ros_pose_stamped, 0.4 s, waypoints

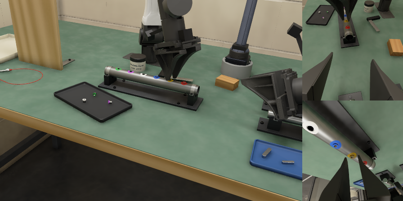R 291 -115 870, 14 33 -94, -91 41 1, 22. L 285 92 909, -8 -89 -45, -96 18 -19, 75. Camera 977 175 1189, -79 -40 -47, -47 88 4
right_pose: {position: {x: 0.2907, y: -0.1149, z: 0.8700}, orientation: {x: -0.533, y: 0.827, z: 0.102, w: 0.148}}
right_gripper: {position: 0.0218}
left_pose: {position: {x: 0.2850, y: 0.0924, z: 0.9086}, orientation: {x: 0.503, y: -0.687, z: 0.395, w: 0.346}}
left_gripper: {position: 0.0750}

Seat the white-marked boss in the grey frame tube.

right_pose: {position: {x: 0.2967, y: -0.1199, z: 0.8846}, orientation: {x: -0.523, y: 0.828, z: 0.099, w: 0.176}}
right_gripper: {position: 0.0214}
left_pose: {position: {x: 0.2848, y: 0.0923, z: 0.9085}, orientation: {x: 0.502, y: -0.687, z: 0.394, w: 0.346}}
